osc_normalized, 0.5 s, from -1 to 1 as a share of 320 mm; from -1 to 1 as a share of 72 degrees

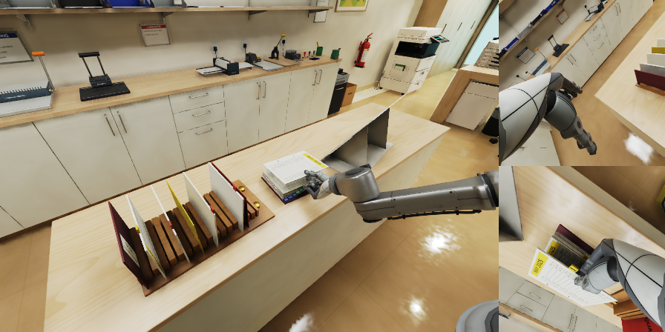R 658 -371 83, 96 25 -7, -7 -2 -100, 0, tips 18 45 134, 18 58 135, 7 48 68, -12 47 60. L 429 499 378, 0 0 -100, -100 -1 0, 104, tips 9 10 133, 25 -112 135, 6 -113 135, -11 -113 131. Base. Head -14 38. Camera 137 -20 586, 76 -19 -62, -24 -97 0

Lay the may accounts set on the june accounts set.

[0.001, 0.005, -0.028, -0.004, 0.018, 0.000, 1.00, -0.003, -0.002, 0.003, 0.000, 0.000, 0.000, 0.000, 0.000, 0.000, 0.000, 0.000, 0.000, 0.000, 0.000, 0.000, 0.000, 0.000, 0.000, -1.00, 0.000, 0.000, 0.000, 0.000, 0.000, 0.000, 0.000, 0.000, 0.000, 0.000, 0.000, 0.000, 0.000, 0.000, 0.000, 0.000, 0.000]
